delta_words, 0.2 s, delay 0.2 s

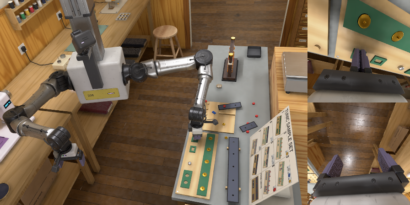R -504 1007 767, 0 100 0, -100 0 -1, 94. L 96 1205 1031, 0 100 0, -8 0 -100, 3. Base. Camera 1243, -8 66 74, 99 12 0

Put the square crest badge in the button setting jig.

R right 0 L down 8 close 3
